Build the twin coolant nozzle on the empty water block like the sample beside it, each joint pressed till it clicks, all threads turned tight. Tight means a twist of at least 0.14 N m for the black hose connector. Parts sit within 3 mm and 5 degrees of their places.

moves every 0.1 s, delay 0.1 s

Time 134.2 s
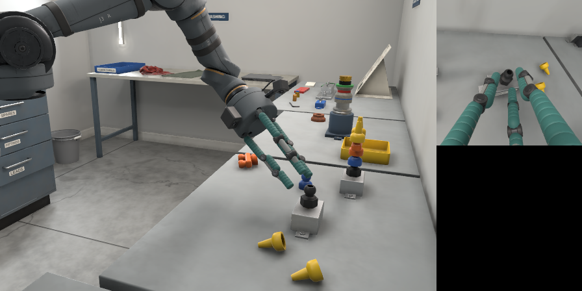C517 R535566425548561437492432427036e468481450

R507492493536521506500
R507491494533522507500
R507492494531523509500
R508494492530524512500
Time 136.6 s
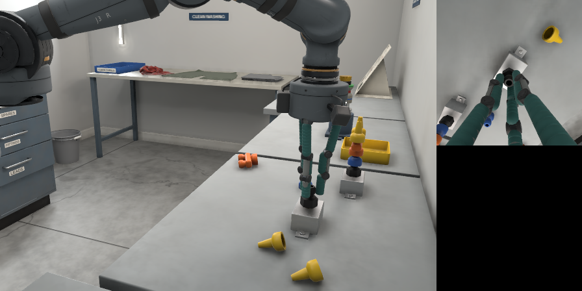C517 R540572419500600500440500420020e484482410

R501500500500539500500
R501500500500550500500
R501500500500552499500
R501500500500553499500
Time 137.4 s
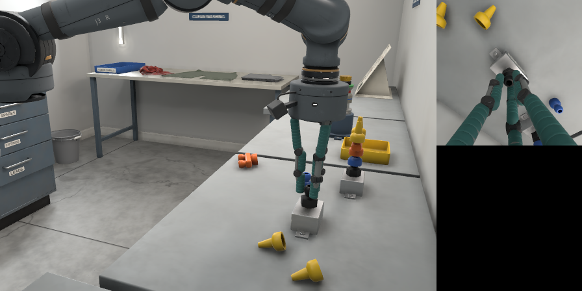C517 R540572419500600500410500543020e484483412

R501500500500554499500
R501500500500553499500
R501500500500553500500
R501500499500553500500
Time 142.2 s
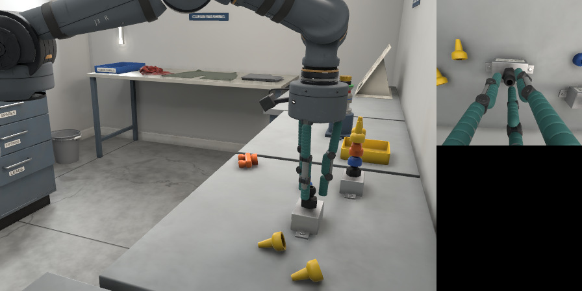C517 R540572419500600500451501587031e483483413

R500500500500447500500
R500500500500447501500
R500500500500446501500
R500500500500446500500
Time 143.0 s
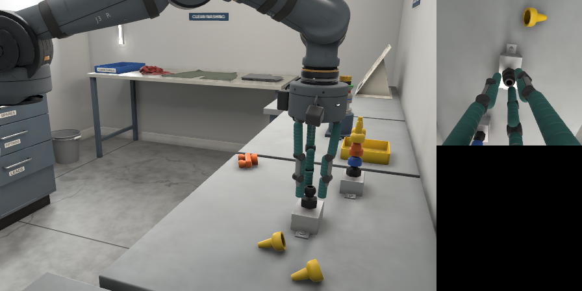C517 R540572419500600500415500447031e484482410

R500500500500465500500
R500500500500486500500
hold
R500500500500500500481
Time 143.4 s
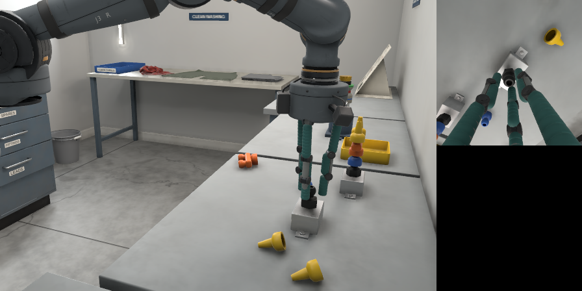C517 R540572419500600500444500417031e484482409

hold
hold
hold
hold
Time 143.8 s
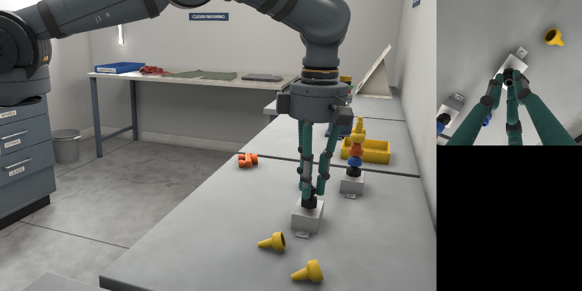C517 R540572419500600500444500417022e484482409

hold
hold
hold
R500500500500502500500
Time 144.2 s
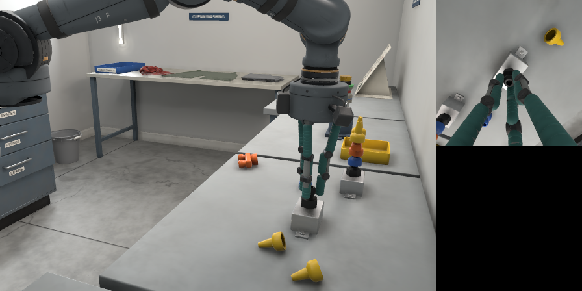C517 R540572419500600500444500417021e484482409

R500500500500518500500
R500500500500540500500
R500500500500551500500
R500500500500554500500
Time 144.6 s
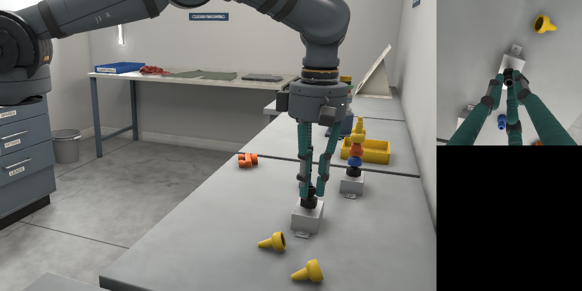C517 R540572419500600500416500445021e484482409

R500500500500554500500
R500500500500554500500
R500500500500554500500
R500500500500554500500
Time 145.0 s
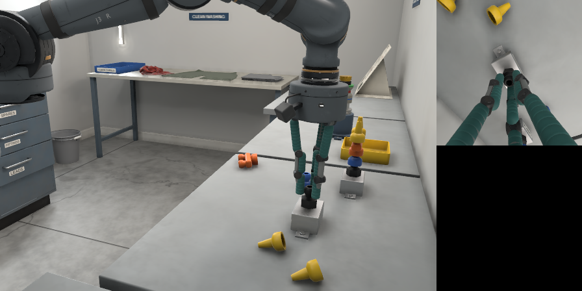C517 R540572419500600500403500523021e484482411

R501500500500554500500
R501500500500554500500
R500500500500554499500
R500500500500554499500
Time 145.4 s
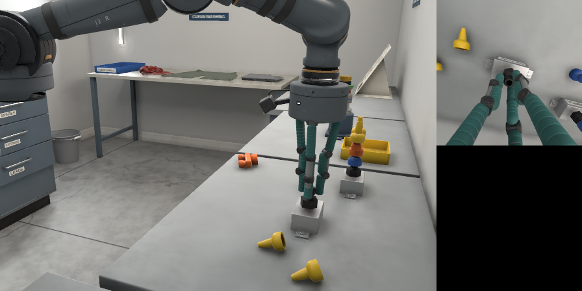C517 R540572419500600500450500586021e484484413

R500500500500554500500e498508505
R501500500500554500500
R500500500500554500500
R500500500500554500500
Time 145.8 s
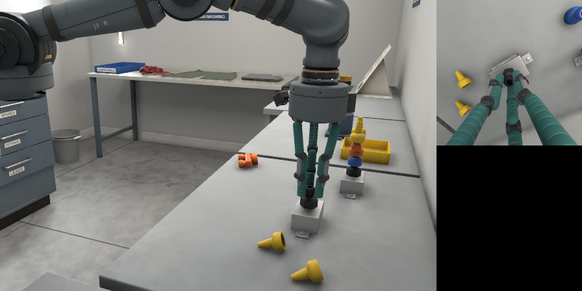C517 R540572419500600500527500596021e483487415

R500500500500555500500
R500500500500554499500
R500500500500554499500
R500500500500554500500
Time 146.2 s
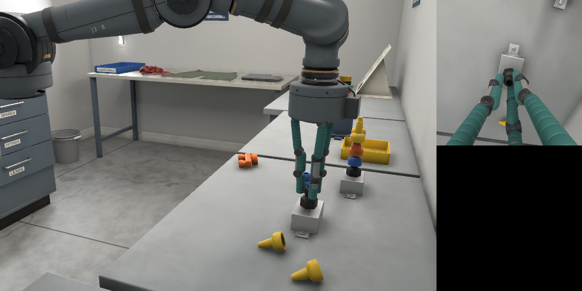C517 R540572419500600500589500546021e482489416

R500500500500554500500
R500500500500554500500e498512503
R500500500500554500500
R500500500500555500500
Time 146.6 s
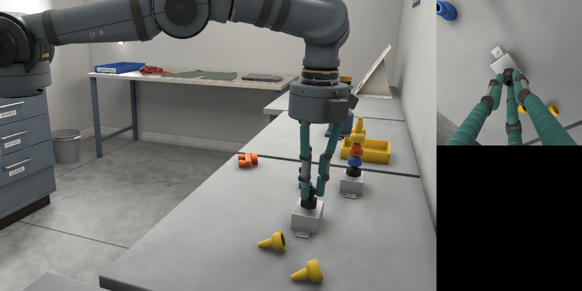C517 R540572419500600500594500467021e481493417

R500500500500553500500
R500500500500553500500
R500500500500554500500
R500500500500553500500
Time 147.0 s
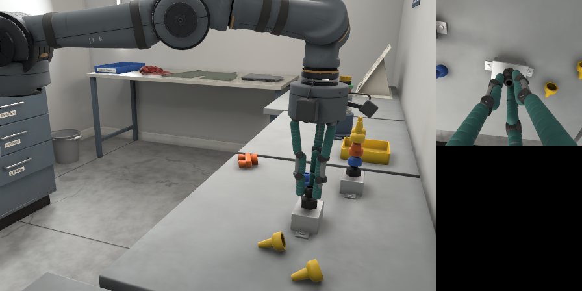C517 R540572419500600500541500409021e481498418

R500500500500536500500
R500500500500515500500
hold
hold
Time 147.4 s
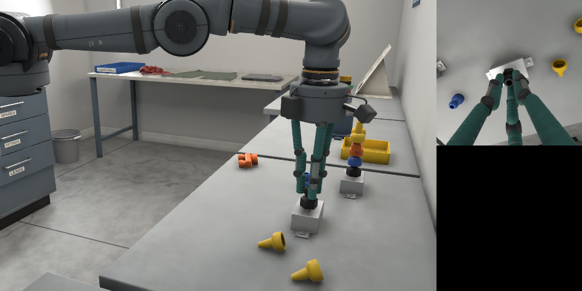C517 R540572419500600500499500400021e481500418

R500500500500500500510
hold
hold
hold
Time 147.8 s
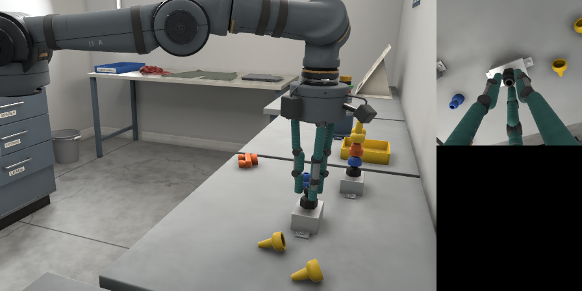C517 R540572419500600500499500400031e481500418

R500500500500498500500
R500500500500482500500e500500500
R500500500500461500500
R500500500500449500500
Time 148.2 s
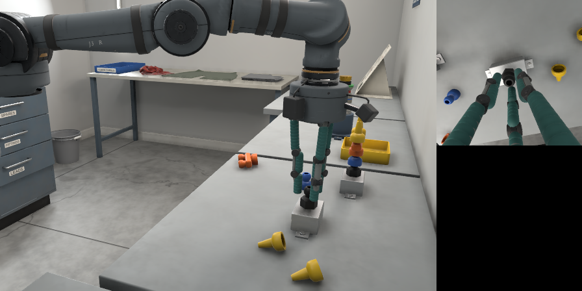C517 R540572419500600500518500402031e481500418

R500500500500446500500
R501500499500446500500
R500500500500446500500
R500499500500446500500
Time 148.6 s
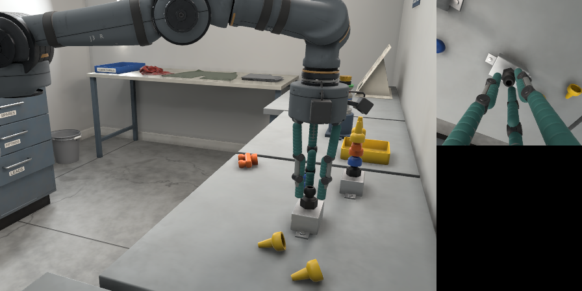C517 R540572419500600500583500445031e481496417

R500500500500447500500
R500500500500447500500
R500500500500446500500e501494499
R500499500501447500500
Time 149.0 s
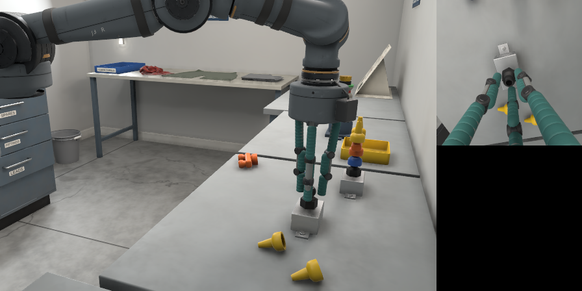C517 R540572419500600499598500522031e482491417

R500500500500446500500
R500500499500446500500
R500500500500446500500
R500500500500446500500
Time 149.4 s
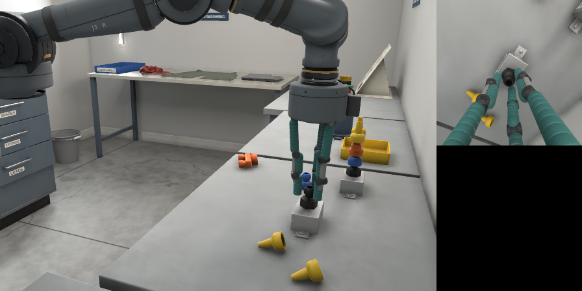C517 R540572419500600500552500585031e482488416

R500500501500446500500
R500500500500447501500
R500500500500446501500
R500500499500446500500
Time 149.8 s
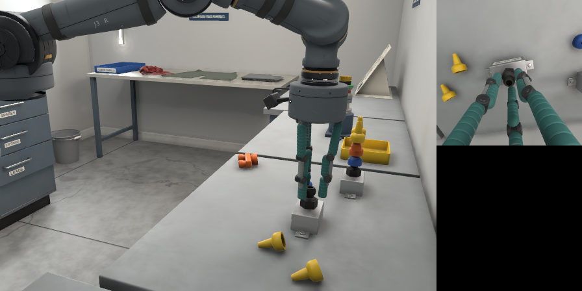C517 R540572419500600499474501597031e483485414

R500500500500447500500
R500500500500447500500
R500500500500446500500
R500500500500446500500
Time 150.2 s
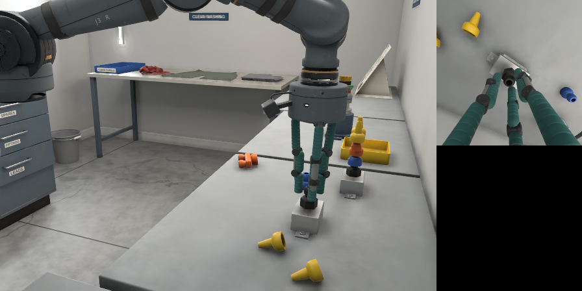C517 R540572419501600499412501548031e483483412

R500500500500447501500
R500500500500447501500
R500500500500446500500
R500500500500446500500
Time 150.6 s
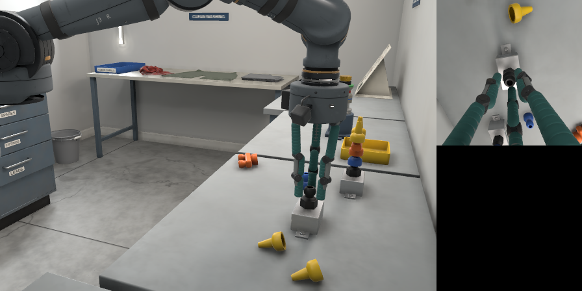C517 R540572419500600500404500470031e484483411

R499500500500448500500
R500500500500465500500
R500500500500486500500
hold
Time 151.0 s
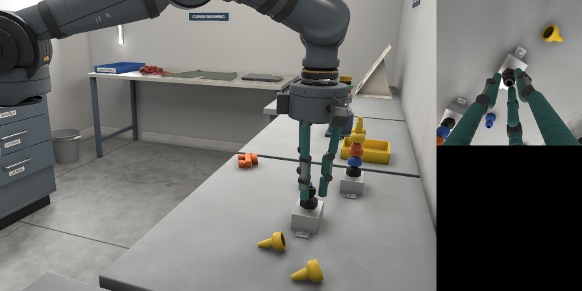C517 R540572419500600500439500420031e484482409

R500500500500501500482
hold
hold
hold
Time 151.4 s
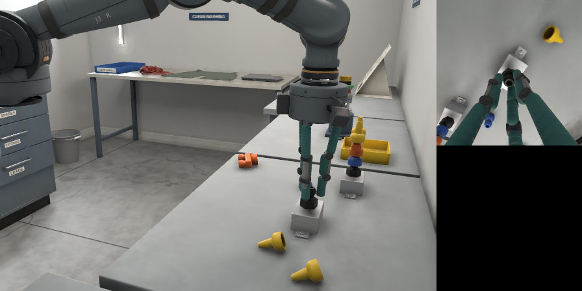C517 R540572419500600500439500420022e484482409

hold
hold
hold
hold
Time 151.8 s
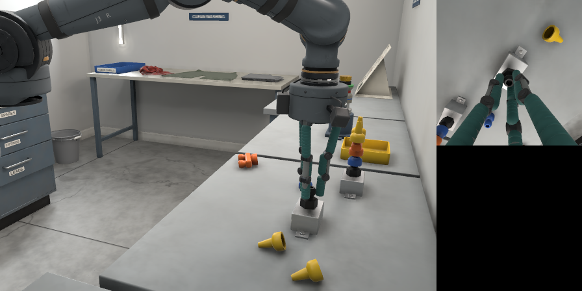C517 R540572419500600500439500421021e484482409

R500500500500501500500
R500500500500518500500
R500500500500540500500
R500500500500551500500
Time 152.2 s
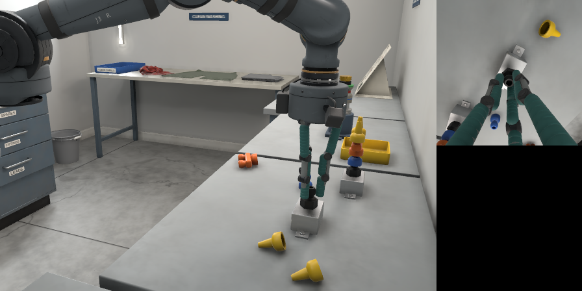C517 R540572419500600500425500433021e484482409

R500500500500554500500
R501500500500554500500
R501500500500554500500
R501500500500554499500
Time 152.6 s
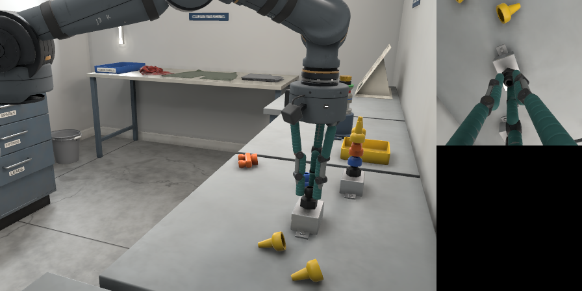C517 R540572419500600500400500507021e484483411

R501500500500554499500
R501500500500553500500
R501500500500554500500
R500500500500555499500
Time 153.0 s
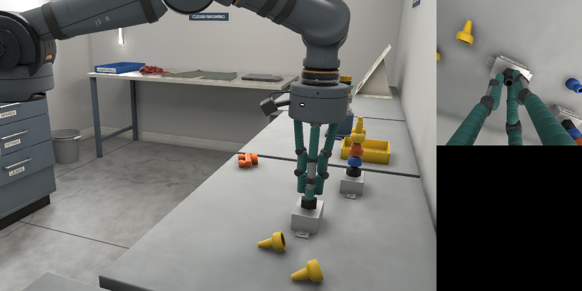C517 R540572419500600500437500577021e484484413

R500500500500555499500
R500500500500554500500
R501500499500553500500
R500500500500554499500
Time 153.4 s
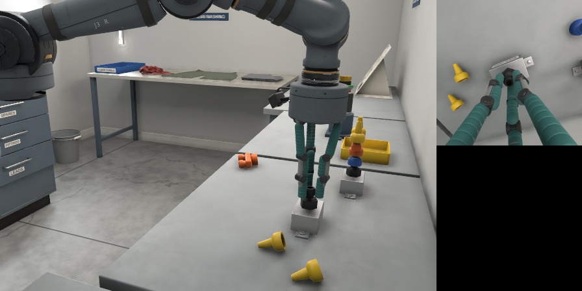C517 R540572419500600500513500599021e483486414

R500500500500554499500
R500500500500554500500e498509504
R500500500500554500500
R500500500500555500500
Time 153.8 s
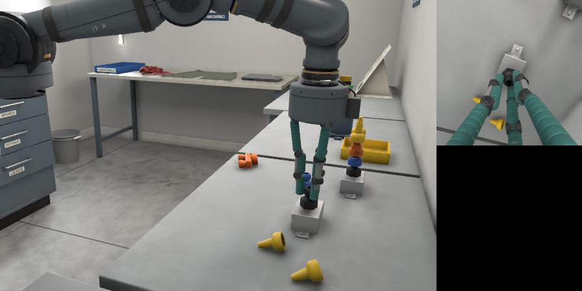C517 R540573419500600500581500559021e482489416

R500500500500554500500
R500500500500554500500
R500500500500555500500
R500500500500554500500e500512502
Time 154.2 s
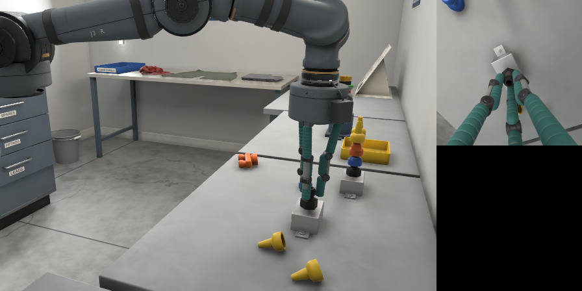C517 R540573419500600500598500481021e482492417

R500500500500554500500
R500500500500554500500
R500500500500554500500
R500500500500554500500
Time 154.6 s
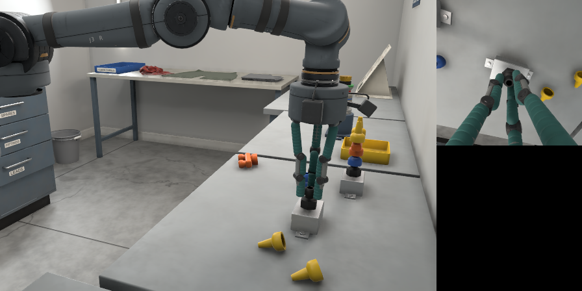C517 R540573419500600500554500416021e481497418

R500500500500552500500
R500500500500535500500
R500500500500514500500
R500500500500503500500
